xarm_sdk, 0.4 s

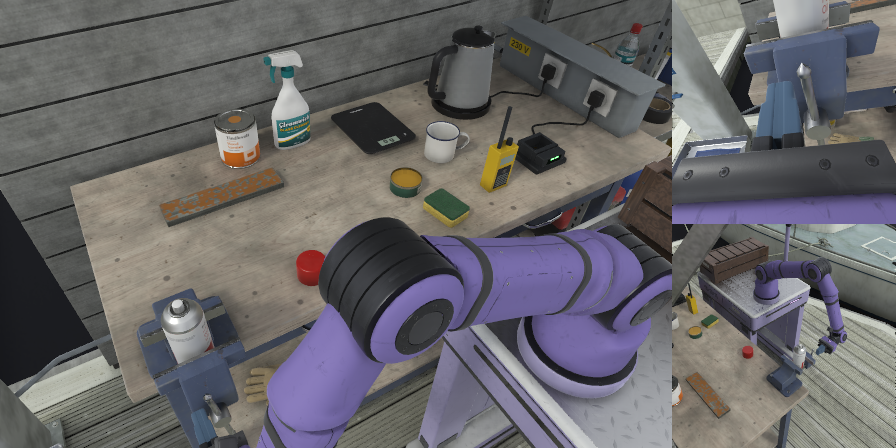R 849 -232 1005, 0 -100 1, -100 0 0, 0. Camera 831 146 1737, -35 -62 -70, -87 49 0
arm.set_servo_cartesian([848.5, -232.1, 1005.4, -30.2, -89.5, 120.3])
arm.set_gripper_position(0)

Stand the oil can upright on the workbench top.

arm.set_servo_cartesian([845.2, -232.0, 1025.8, -173.5, -87.0, 263.5])
arm.set_gripper_position(362)
